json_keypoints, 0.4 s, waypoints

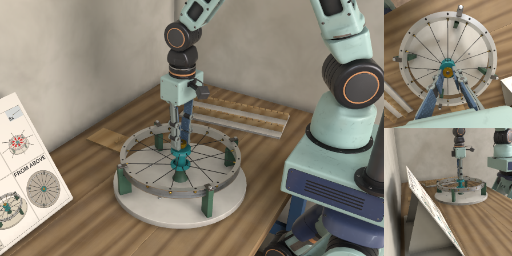R 396 90 141, 0 0 -100, 14 99 0, 27. Base. Camera -100 918 752, 42 -75 -51, -86 -50 3
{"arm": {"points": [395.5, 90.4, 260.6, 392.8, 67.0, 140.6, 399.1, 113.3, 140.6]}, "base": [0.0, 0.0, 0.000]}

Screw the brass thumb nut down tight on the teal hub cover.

{"arm": {"points": [393.6, 90.4, 260.7, 385.3, 84.6, 140.7, 402.4, 95.4, 140.7]}, "base": [-0.2, -0.1, 0.000]}
